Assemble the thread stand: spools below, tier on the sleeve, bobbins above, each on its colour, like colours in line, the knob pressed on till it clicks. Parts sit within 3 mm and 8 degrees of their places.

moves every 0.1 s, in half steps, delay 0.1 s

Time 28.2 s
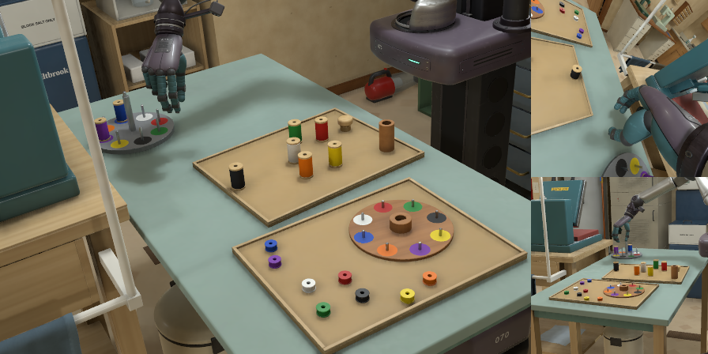C530 R442644579500600500480500402036t515521624i524572625m507573626r490540566l478539559e510554652

R601498382500466500500
R600500384500466500500
R598512388500468500500
R592528394498470499500
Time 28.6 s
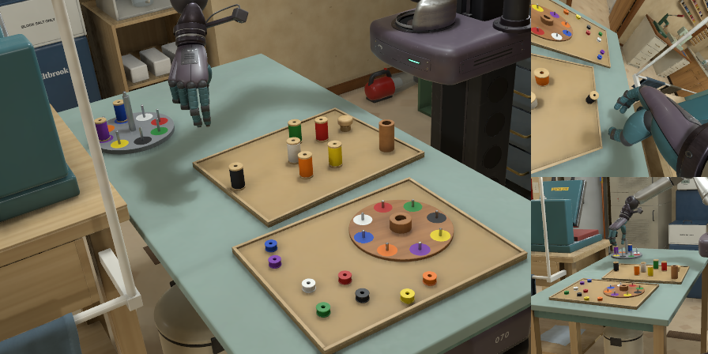C530 R460645557500600500501500400036t515521624i524572625m507573626r490540566l479539559e509551643

R574554417498476499500
R551574445
R528578470500492500500
R514564486
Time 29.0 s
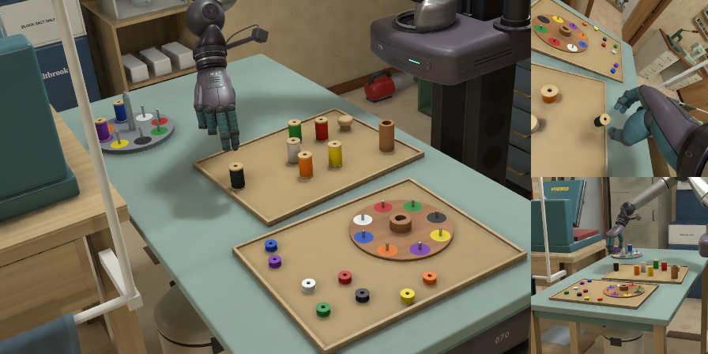C530 R469653546500600500511500401036t515521624i524572625m507573626r490540566l479539559e505555637

R506540496
hold
hold
hold
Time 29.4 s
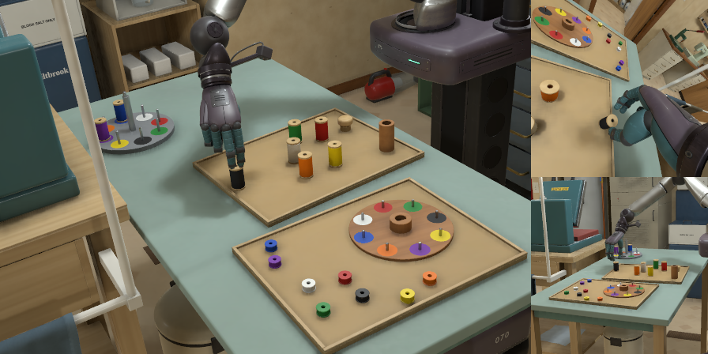C530 R470660545500600500512500401036t515521624i524572625m507573626r490540566l479539559e502559635

hold
hold
hold
hold
R499500502
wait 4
R502512501
R502524501
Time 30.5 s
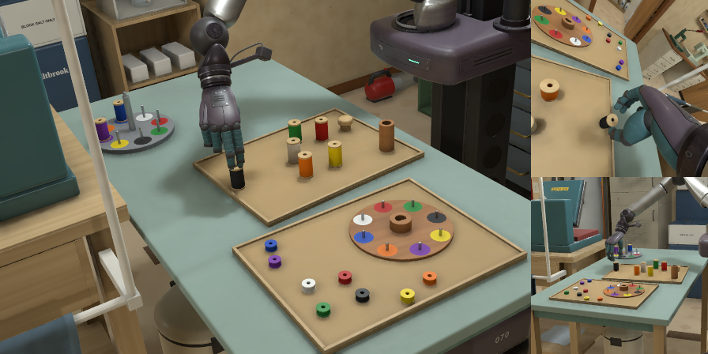C530 R470660546500600500512500401036t515521624i524572625m507573626r490540566l479539559e502560635

R502534501
R499534502t500505500i500496500m500494500
R501526503
R501516503t500505500i500496500m500494500
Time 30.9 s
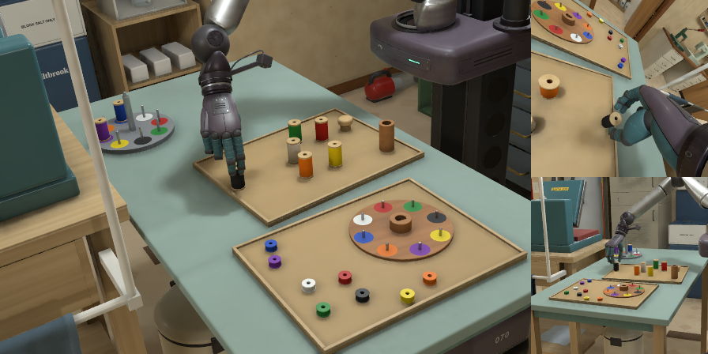C530 R470665545500600500512500401035t515522624i524572625m507572626r490540566l479539559e500562635

R502506501t500504500i500496500m500495500
Rt500504500i500496500
Rt500499500i500496500m500499499
Rt500505499i499499500m499497499r500500499
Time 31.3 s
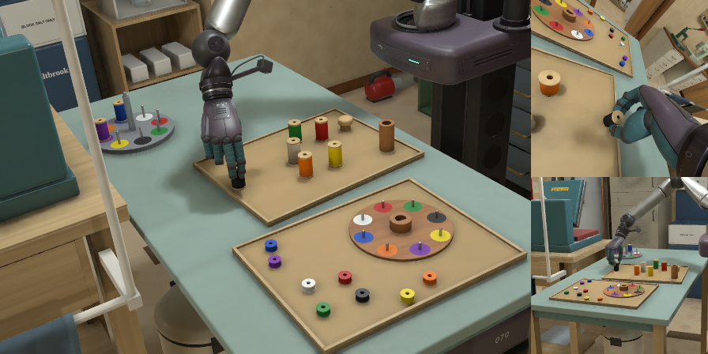C530 R470667546500600500512500401024t515527625i524566625m507565626r490540566l479539559e499564635

Rt501511497i499497499m499495498r500500497l500500498
Rt501513497m500494498l501500497
Rt501513497i499495499m500494498r500500497
Ri499494498m500493498r500500497l501501497
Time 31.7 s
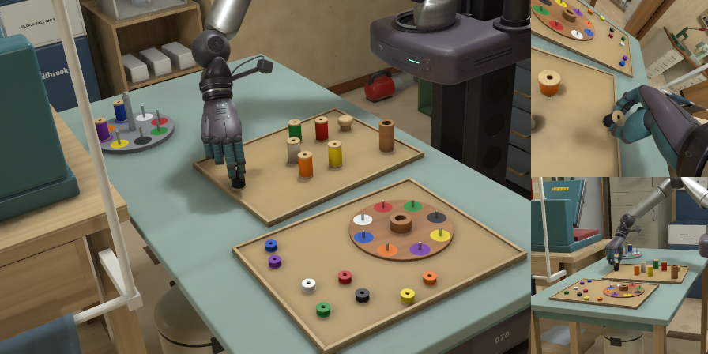C530 R470667546500600500512500401022t515528624i524566625m506564625r490540564l479539558e499564635

R501484503500502500500t500511497r500500497
R499460504500506500500r500500497l500500498
R485432518500512500500r500501497l500500498
R462412539500522500500
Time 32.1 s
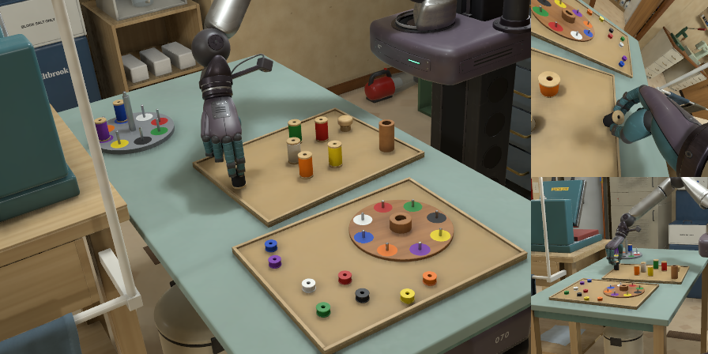C530 R470665546500600500511500401022t515528624i523566625m506564626r490540561l479540555e500562635

R436416568500528500500t501512497m500494498r500501497l500501498
R415436588500532500500
R401460602500532500500
R397480608500534500500i500495499r500501499l500501499
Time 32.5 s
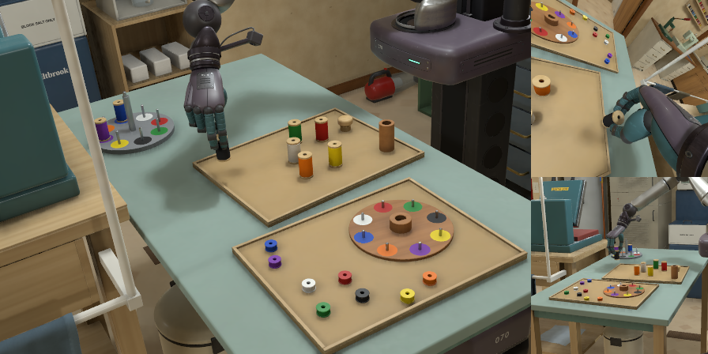C530 R461652554500600500498500400022t515528624i523566625m506564626r490541558l478540552e506554640

R394492610500534500500
R395498612500534500500
R393500611500532500500i499495499r500501499l500501499
R393498611500532500500
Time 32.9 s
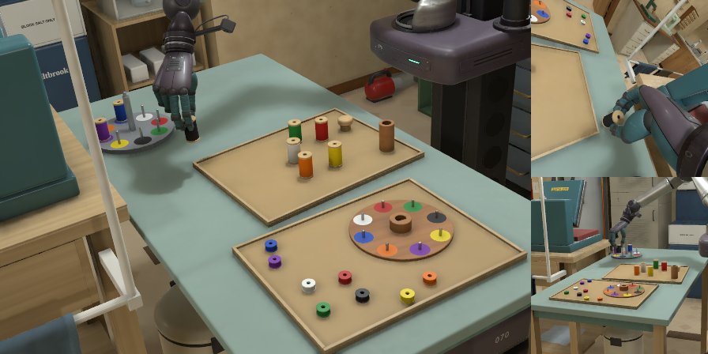C530 R444650571500600500479500402022t515528624i524566625m506564626r490542557l478541551e507556647

R393500611500534500500
R394502610500534500500
R401508603501532503500
R411514594501526503500
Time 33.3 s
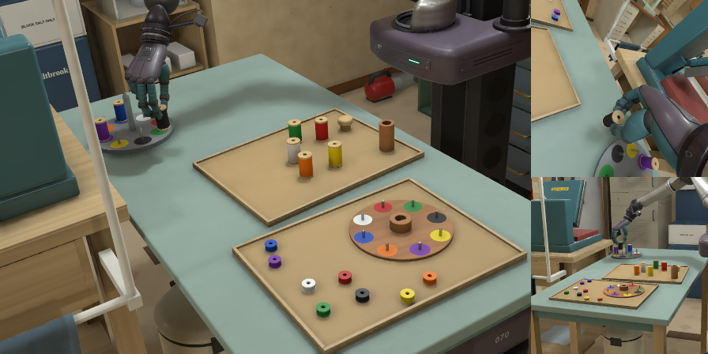C530 R427650589501600499461500408022t515528624i524566625m506564626r490542556l478542551e505560651

R428522576502520501500
R450526554
R471526532
hold
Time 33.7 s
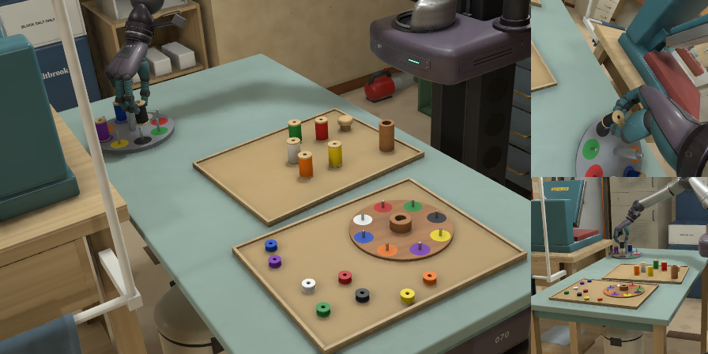C530 R413654603501600500450500414022t515528624i524566625m506564626r490542556l478542551e501569653

hold
R502500501499500502500
hold
hold
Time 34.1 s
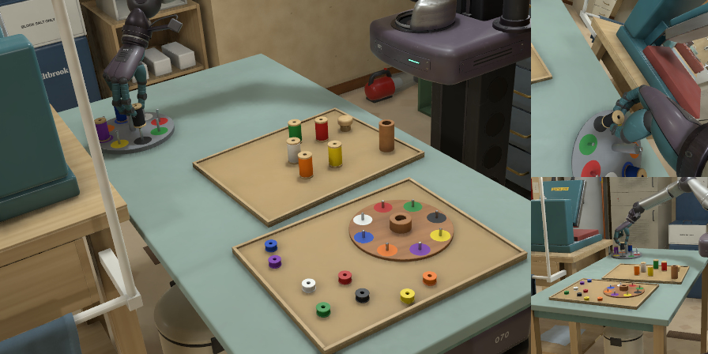C530 R412656604501600500449500414022t515528624i524566625m506564626r490542556l478542551e501570653

R501500498
R501502498
R500504500
R502504501
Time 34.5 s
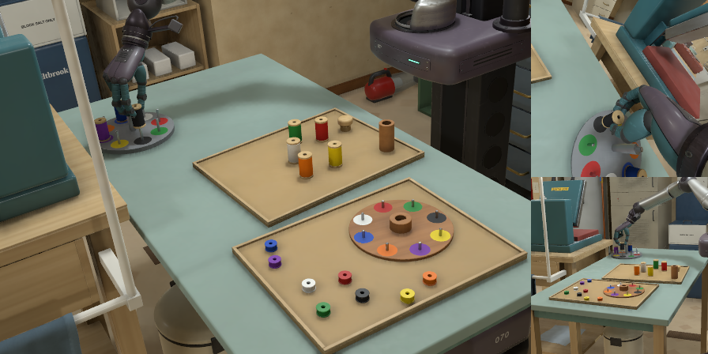C530 R412656604500600500449500414022t515528624i524566625m506564626r490542556l478542551e501570653

R502506501
R502512501
R503524499
R503538499
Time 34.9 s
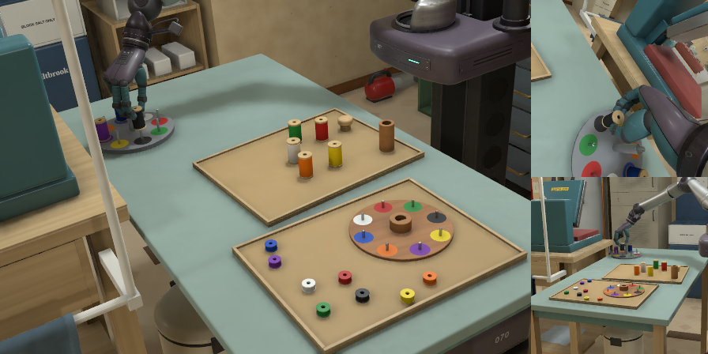C530 R412658604500600500449500414022t515528624i524566625m506564626r490542556l478542551e500572653

R503544499
R503542499
R502526501
R503514499
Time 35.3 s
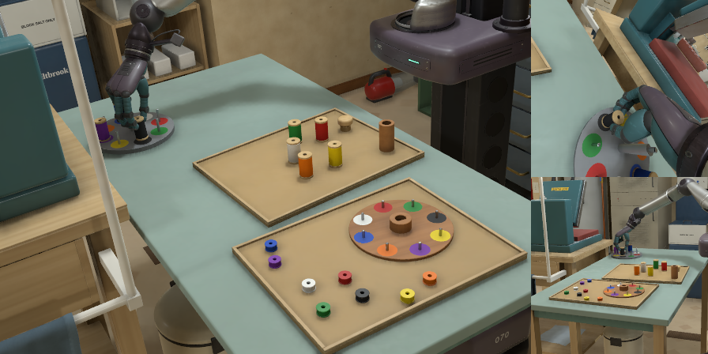C530 R412665604500600500449500414022t515528624i524566625m506564626r490542556l478542551e499575653

hold
hold
Rt501509498i499496499m500495498
R502498501t500503500i500499500m500498500
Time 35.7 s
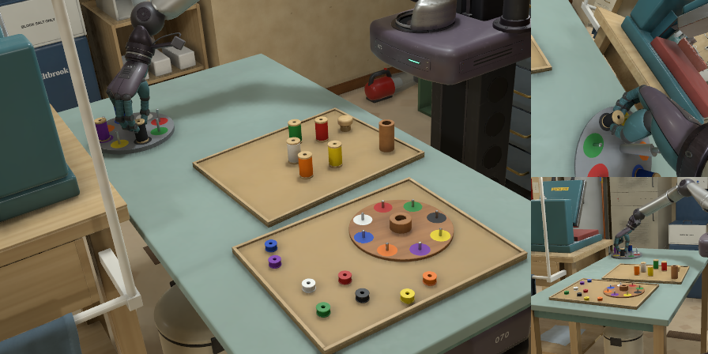C530 R412666604500600500449500414022t515528624i524566625m506564626r490542556l478542551e499576653

R502496501t500499500i500501500m500501500e500504504
R502492501t500497500i500503500m500504500e500502504
R503472499t500495500i500505500m500505500
R509450499500498500500t500494500i500507500m500508500r500500503l501498503
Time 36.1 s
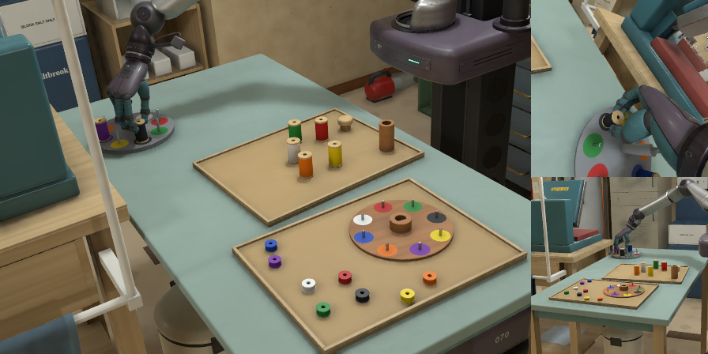C530 R412665604500600500449500414027t515525624i524568625m506566626r490542556l478542551e499576654

R543438493500490500500t500496500i500504500m500506500r500499504l500499503
R582442486500482500500m500503499r500500505l501498506
R619458479500476500500r500499504
R635474477500474500500r500500504l500499502
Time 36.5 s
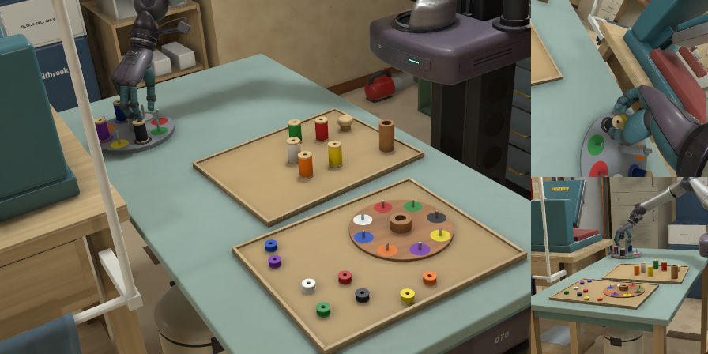C530 R421656603500600500456500410037t515521624i524573625m506573625r490542561l479540556e505566658

R644488476500472500500l500500502
R644494476500472500500r500500502
R647496474500472500500r500500502l501499502
R644498476501472498500l500500502
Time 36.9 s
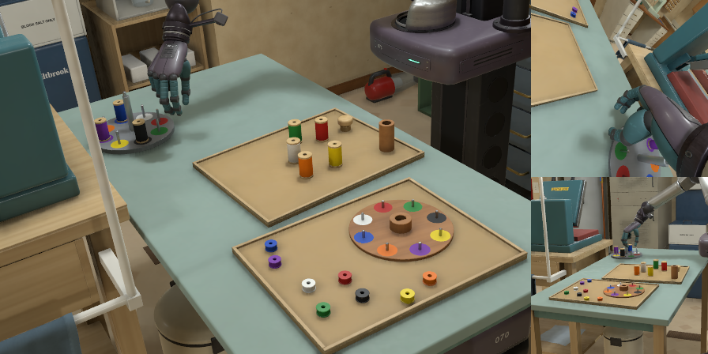C530 R444654599499600500470500405037t515521624i524573625m506572625r490541564l478539558e514556664

R647498474501472498500r500499501l500500501
R644500476499472497500l500500501
R644500476498474499500r500499501
R644500476498474499500
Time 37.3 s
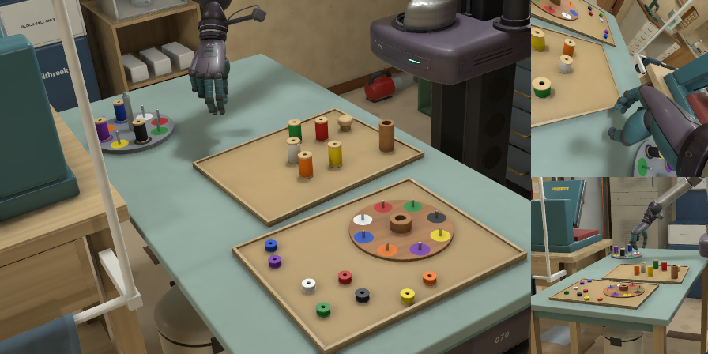C530 R467654595500600500485500401037t515521624i524573625m506572625r490540566l478539560e522550668

R644502476500474500500
R641506477500472500500
R628514478501476498500
R610520482501482498500
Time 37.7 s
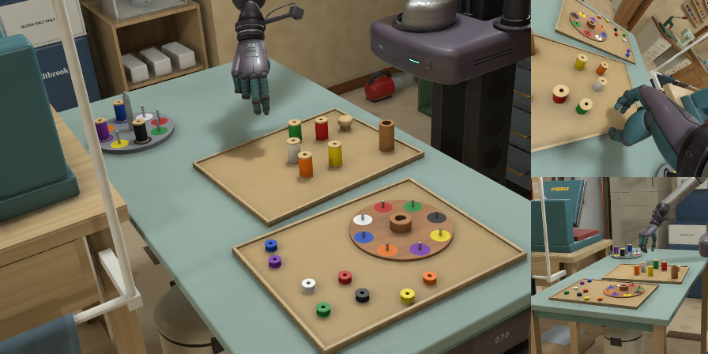C530 R489655591499600500500500400037t515521624i524573625m506572625r490540566l478539560e528546670

R580526486501488498500
R552528492
R527522495
R513512499
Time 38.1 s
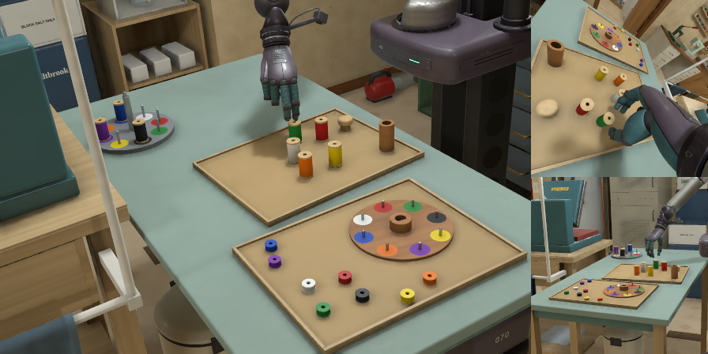C530 R500660589500600500505500400037t515521624i524573625m506572625r490540566l478539560e528547670

hold
hold
hold
R502512501
R503526499
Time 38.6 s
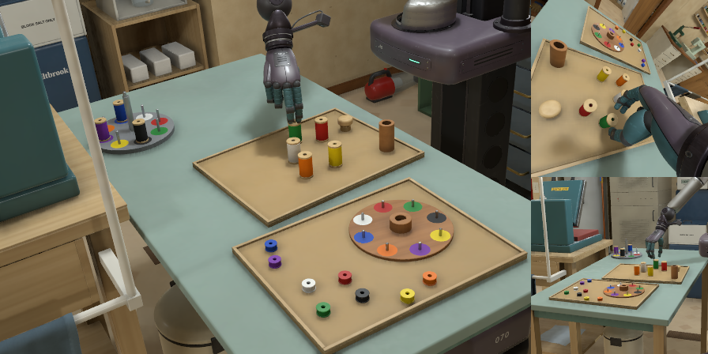C530 R500661589500600500505500400037t515521624i524573625m506572625r490540566l478539560e527547670

R503534499
R503534499t500505500i500495500m500496500
R502526501
Rt500505500i500495500m500496500
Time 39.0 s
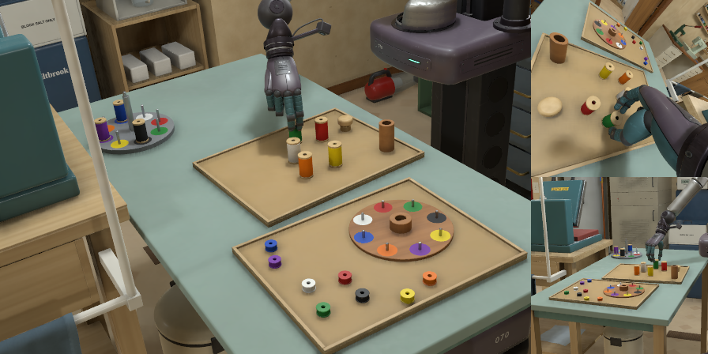C530 R500665589500600500505500400033t515523624i524570625m506571625r490540566l478539560e524550670

Rt500505500i500495500m500496500
Rt500504500i500495500m500496500
R502500501t500504500m500496500
Rt500505498i499498499m500499499r500500499
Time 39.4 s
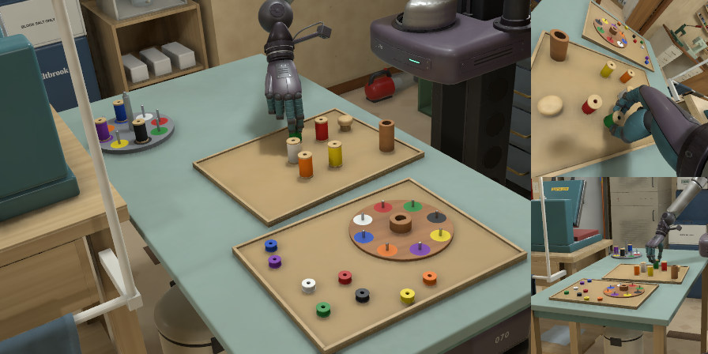C530 R501667589500600500505500400024t515527625i524565626m506566625r490540566l478539560e523551670

Rt501512496i499496498m500497498r500500497l501500498
Rt502518494i499493497m500494497
Rt502516496r500500497l501501497
Ri499492498m499493498r500500497l501500497
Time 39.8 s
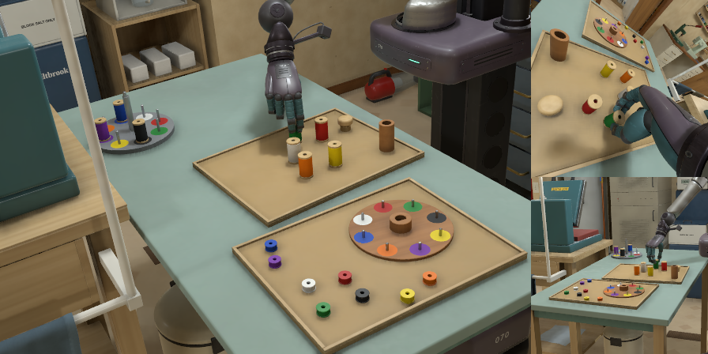C530 R501667589500600500505500400021t515530624i524565625m507566625r490540563l479539557e523551670

R500486500
R500464500i498492498r500500497l500500498
R485438505499498502500r500500497l500500498
R460420515500496500500
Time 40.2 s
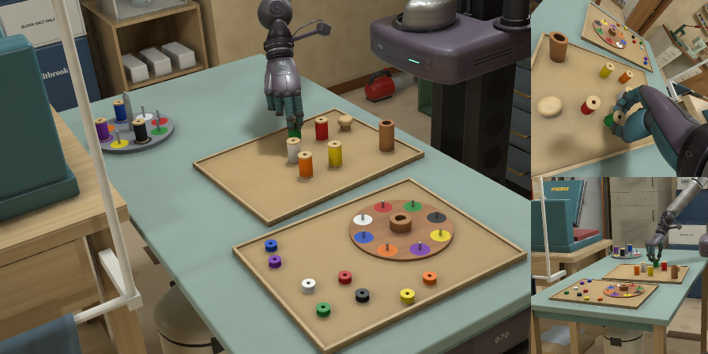C530 R500663589500600500505500400021t515530624i524566625m505566625r491540560l479539555e526549670

R429420524500494500500r499501497l500501498
R400434533500494500500
R383456539500494500500
R373476542500494500500t501514496r500501499l500501499
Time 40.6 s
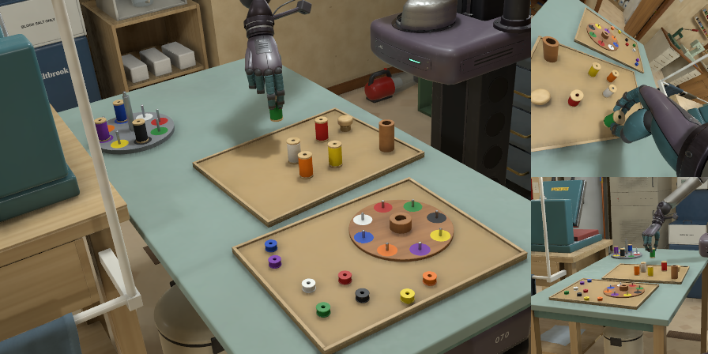C530 R486651593500600500508500400021t515530624i524566625m505566625r490541557l479540553e529547672

R370488545500492500500
R370496545500492500500
R370498545r500501499l500501499
R368500544500494500500
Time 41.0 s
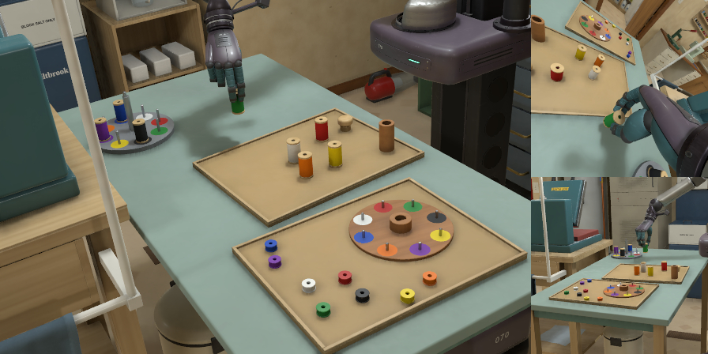C530 R465650600500600500512500401021t515530624i524566625m505566625r490542557l478541552e520555672

R368500544500494500500
R368500542500492500500
R370502543
R372504543501494503500
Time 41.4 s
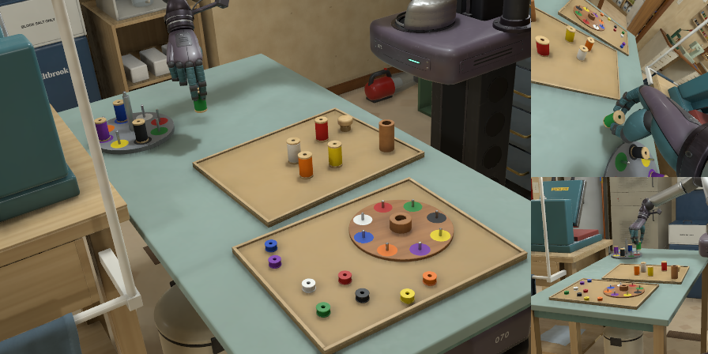C530 R446650606501600499516499401021t515530624i524566625m505566625r490542556l478542551e512563669

R380508540501494503500
R392514536
R417520528
R443526519
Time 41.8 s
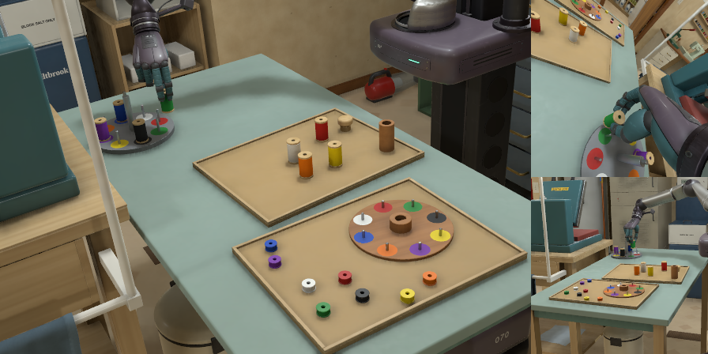C530 R425653613501600499519499402021t515530624i524566625m505566625r490542556l478542551e499580658

R467524513
hold
hold
hold
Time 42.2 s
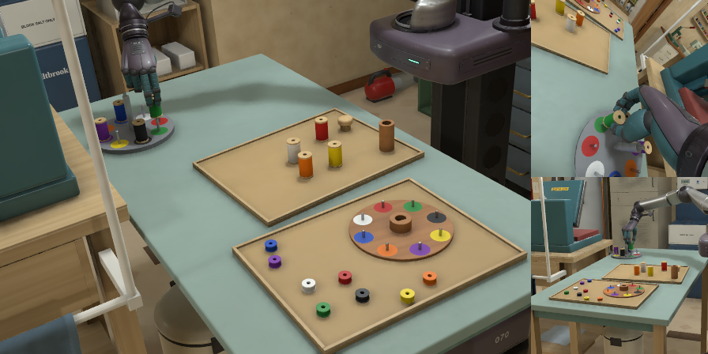C530 R421656615500600500519500402021t515530624i524566625m505566625r490542556l478542551e497585655

hold
R503506499
R502516501
R502532501
R502542501500498500500
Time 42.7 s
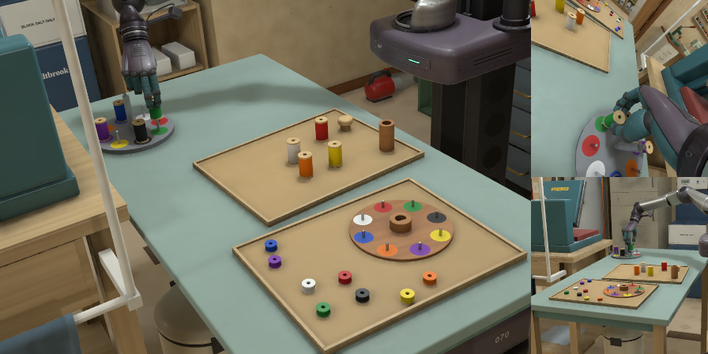C530 R421658615500600500519500402021t515530624i524566625m505566625r490542556l478542551e497586655

R503544499
R503540499
R503528499
hold
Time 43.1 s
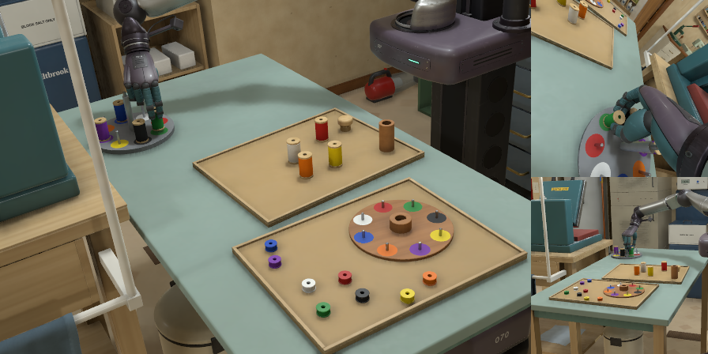C530 R420665615500600500520500402021t515530624i524566625m505566625r490542556l478542551e495591654

hold
hold
Rt500514496r500501500
hold
hold
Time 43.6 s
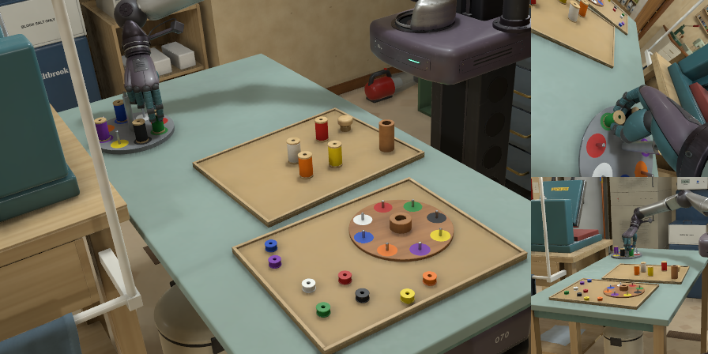C530 R420666615500600500520500402021t514530624i524565625m505566625r490543556l478542551e495591654

R503500497
hold
hold
hold
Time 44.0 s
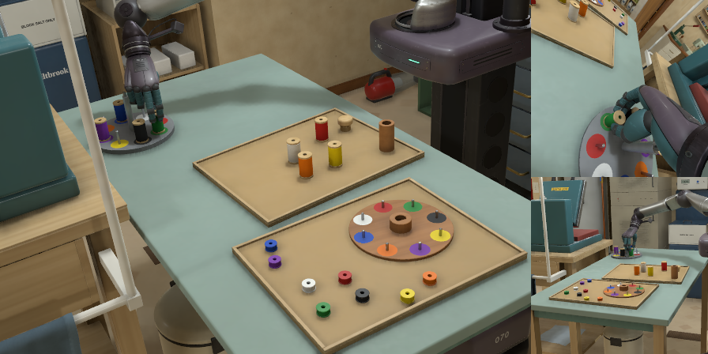C530 R421666615500600500520500402021t514530624i524565625m505566625r490543556l478542551e495591654

R504498500t501510497i499494498m501495498
Rt500504499i500498499m500498499
R503496499t500499500i500501500m500501500
R503492499t500497500i500504500m499503500
R503472499t500495500i500505500m500505500
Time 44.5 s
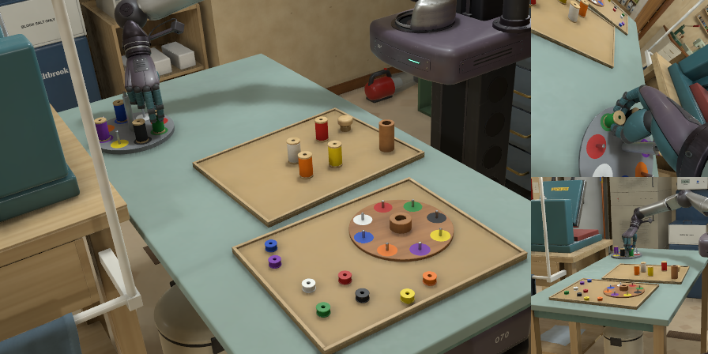C530 R421666615500600500520500402023t514528624i524566625m506567625r490543556l478542551e495591654

R510450495t501493500i500506500m500506500r500498503l501498502
R538438478t501495500i500504500m501503500r500497504l500499503
R574440458r500499505l501498506e540414547
R604456439500498500500r500499503l500499503e550406553
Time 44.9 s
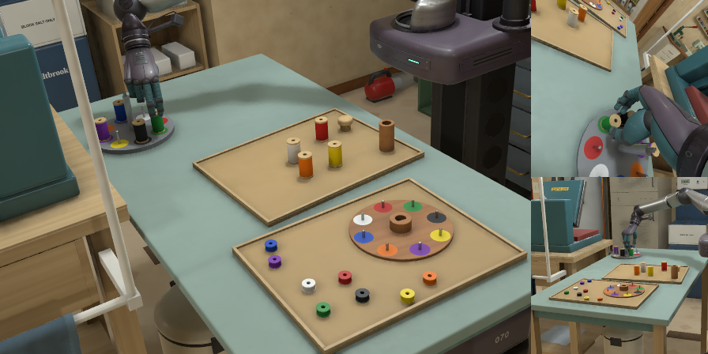C530 R423659613500600500520500402036t514522624i524572625m506572625r490541559l478541553e498582657

R621472428i500500501m500500501l501498503e552412548
R629486425r500500502l501499503e549422536
R630494423500498500500r500500502
R632498424l500500502
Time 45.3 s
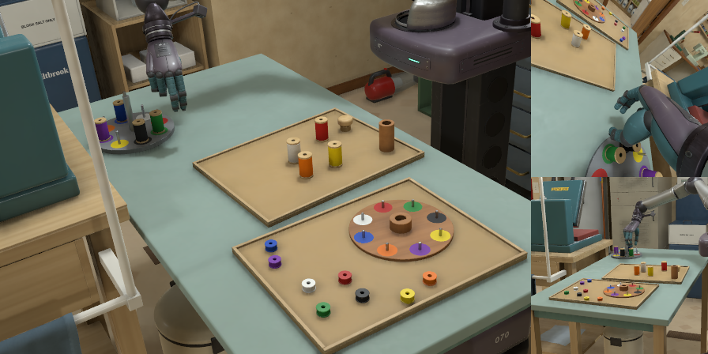C530 R439654603500600500520500402036t514521624i524573626m506572625r490540562l479539557e505571663

R632498424500496500500r500500502
R630498423r500500502
R630498423
R630500423498498499500r500500502
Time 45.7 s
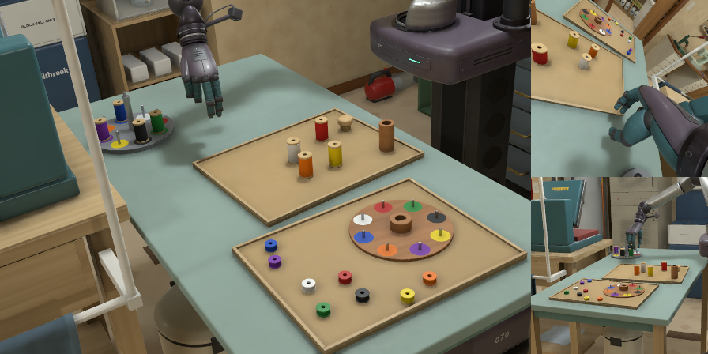C530 R459654591499600500522501402036t514521624i524572626m506572626r490540565l479539559e511561665

R630500423
R629502425498496499500
R624506427
R615512435
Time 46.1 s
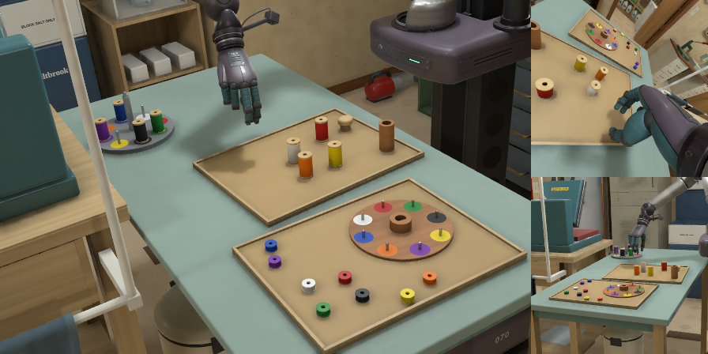C530 R480654579500600500523500403036t514521624i524572626m506572626r490540566l479539559e515553662

R599520443
R571526459
R549530474
R525522486
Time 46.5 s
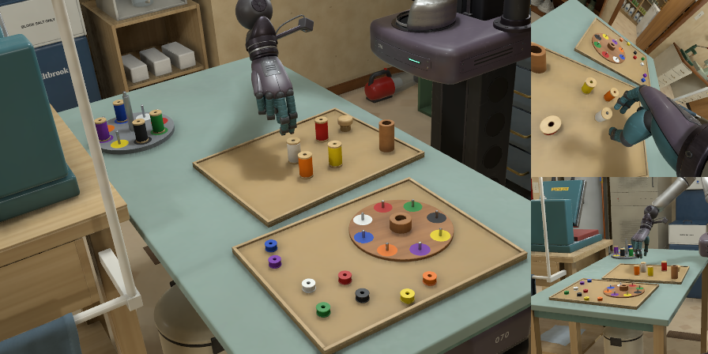C530 R496657569500600500524500403036t514521624i524572626m506572626r490540566l479539559e515550657

R513512494
hold
hold
hold
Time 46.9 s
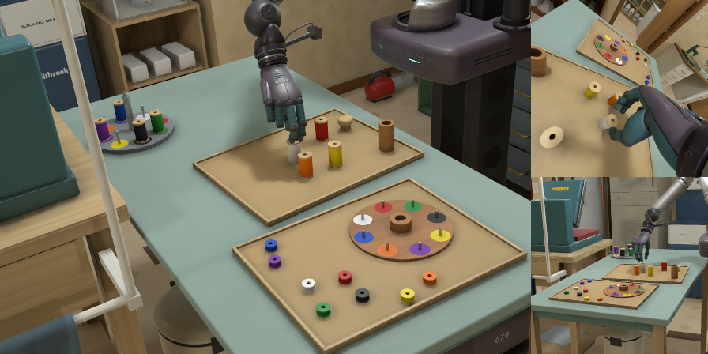C530 R499660567500600500524500403036t514521624i524572626m506572626r490540566l479539559e513551655

hold
hold
R499498502
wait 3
R501512503
R501526503
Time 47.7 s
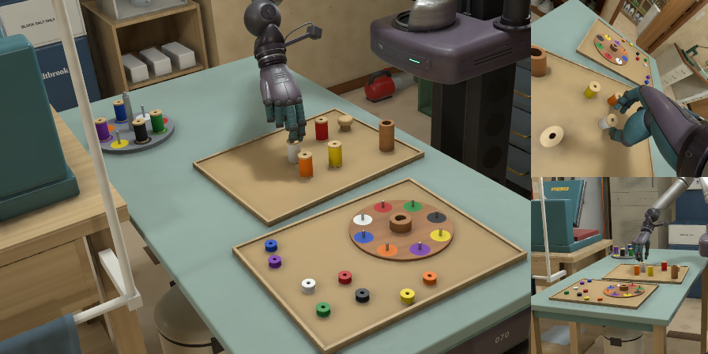C530 R499660567500600500524500403036t514521624i524572626m506572626r490540566l479539559e513551655

R501536503
R502534501t501504501i500494500m500494500
R502526501
Rt500505500i500494499m500494499
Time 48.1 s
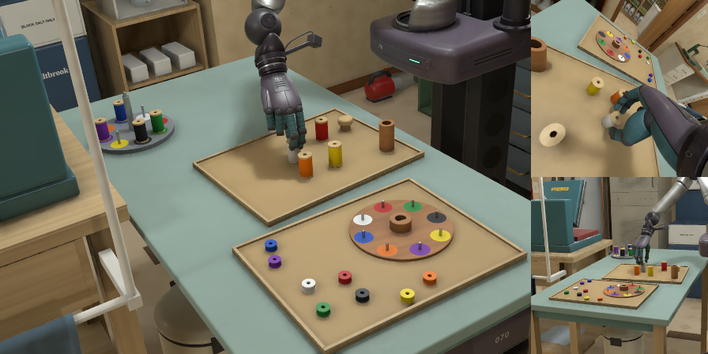C530 R499666567500600500524500403030t515524625i524568626m506568626r490540566l479539559e510555655

Rt500506500i500495500m500495500
R502502501t500503499i500498499m500499499
Rt501508498i499496499m500497499r500500498l500501499
Rt501514496i499493498m500494497r500500497l501500498
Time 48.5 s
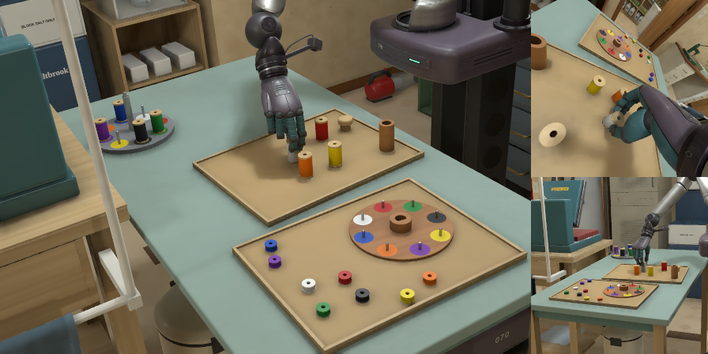C530 R499667567500600500524500403024t515526625i524565625m506565625r490540566l479539559e510555655

Rt502517495i499492498m500492497l501500497
Ri499491498r500500497l501501497
Rr500500497l501500497
Rt501515496l500500498
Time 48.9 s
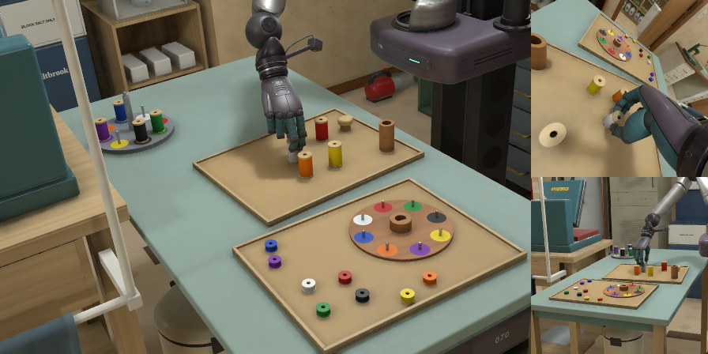C530 R499667567500600500524500403021t515529624i524565625m506565625r491540562l479540555e510555655

R499486502r499500497l500500498
R499462504500502500500
R484434513500508500500r500500497l500501498
R463416531500516500500
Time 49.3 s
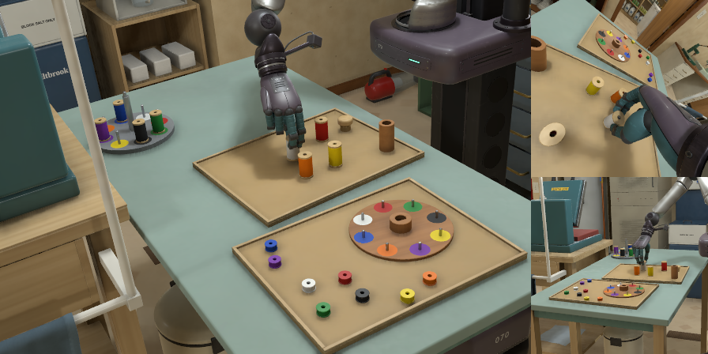C530 R499664568500600500523500403021t515528624i524564625m506565625r490540560l479540554e511554655

R433418552500522500500
R409434570500524500500r500501498l500501499
R394458582500526500500
R387478588500526500500
